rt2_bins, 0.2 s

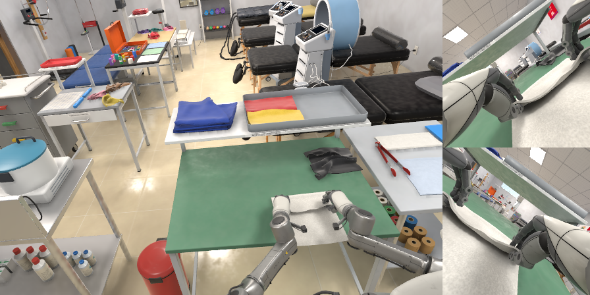R 731 -21 35, 55 7 -83, 82 11 56, 9, tips 17 39 133, 25 63 136, 7 65 136, -11 68 132. L 740 174 36, 55 -12 -83, -81 18 -56, 9, tips 17 -39 133, 25 -63 135, 6 -65 135, -11 -68 132. Base. Camera -148 423 1028, 82 0 -57, -7 -99 -10

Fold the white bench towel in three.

0 128 128 128 128 128 128 162 127 126 128 127 131 127 127 131 127 128 131 128 128 128 129 128 128 128 162 127 130 127 128 124 127 129 125 127 128 127 128 128 128 128
